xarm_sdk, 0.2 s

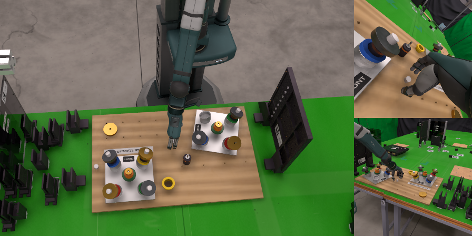R 521 -191 41, 1 -1 -100, 91 -41 1, 54, tips 15 11 125, 21 80 126, 4 80 125. Base. Camera 1157 -405 1448, -46 15 -88, 22 97 6
arm.set_servo_cartesian([521.2, -191.3, 41.2, 179.4, 0.1, 65.8])
arm.set_gripper_position(478)
arm.move_thumb(15.3, 11.5, 124.8)
arm.move_index(21.4, 80.4, 125.8)
arm.move_middle(3.7, 80.4, 125.4)
base.move(0.0, 0.0, 0.0)

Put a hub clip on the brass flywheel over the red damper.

arm.set_servo_cartesian([521.2, -191.3, 29.1, 179.3, 0.1, 65.8])
arm.set_gripper_position(335)
arm.move_thumb(15.3, 21.5, 124.8)
arm.move_index(21.4, 69.4, 125.8)
arm.move_middle(3.7, 69.4, 125.4)
